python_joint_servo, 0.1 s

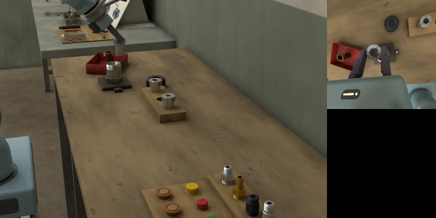R joints -10 3 26 121 -57 38 -119, 469 195 151, 64 -1 -77, 0 -100 2, 34. Torso joints 386. Camera 202 -1179 489, 26 89 -38, 96 -28 -1
arm.servo_j([-0.167, 0.044, 0.451, 2.103, -0.999, 0.656, -2.083])
arm.gripper.move(0.034)
torso.move(0.386)

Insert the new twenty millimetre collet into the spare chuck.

arm.servo_j([-0.170, 0.008, 0.454, 2.169, -1.010, 0.628, -2.033])
arm.gripper.move(0.000)
